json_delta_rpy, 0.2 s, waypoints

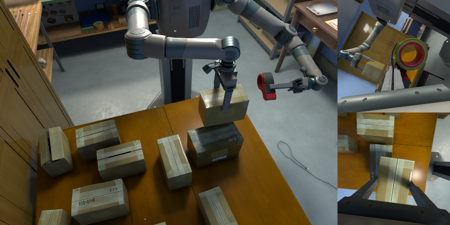R 644 -12 294, -1 0 -100, -100 7 0, 103. L 522 355 141, -20 -98 0, -55 11 -82, 3. Base. Camera 1297 -395 1085, -63 14 -77, 27 96 -4

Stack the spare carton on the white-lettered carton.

{"right": {"position": {"x": 51.6, "y": -35.2, "z": -3.1}, "rotation": {"roll": 0.1, "pitch": -0.4, "yaw": 3.5}, "grip": 0.78}, "left": {"position": {"x": -0.1, "y": -0.1, "z": 0.5}, "rotation": {"roll": -0.1, "pitch": 0.2, "yaw": 0.0}, "grip": 0.00}}
